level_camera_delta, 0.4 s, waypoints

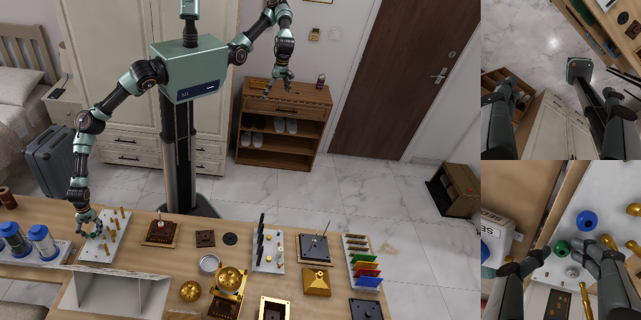R -581 1337 883, 8 98 -17, 90 0 44, 30, tips 0 -24 146, 12 23 147, -12 23 147. L 250 796 1385, 0 100 0, -81 0 -59, 126, tips 0 75 145, 12 -74 147, -12 -74 147. Base. Camera 1377, 6 67 74, 100 -9 0

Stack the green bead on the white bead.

R500501500500500500484t500508500i500492500m500490500 L500500500 B500500500
